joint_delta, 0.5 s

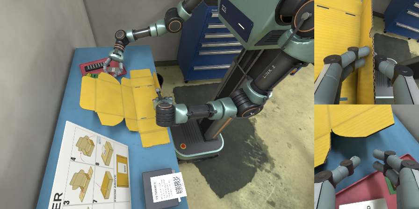R joints 29 12 44 77 -69 -28, 623 -167 44, 37 80 -46, 92 -25 30, 21, tips 0 -20 145, 12 18 147, -12 18 147. L joints -2 1 95 52 -101 15, 369 59 54, -16 -77 -61, -96 -1 26, 0, tips 0 10 146, 12 -2 144, -12 -8 146. Torso joints 783. Base. Camera 516 517 662, -15 -57 -81, -98 18 6

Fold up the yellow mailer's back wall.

R576453448438390414518t500491500i500509500m500509499 L497500484498517499500t500475486i500511495m500518492 B500500500
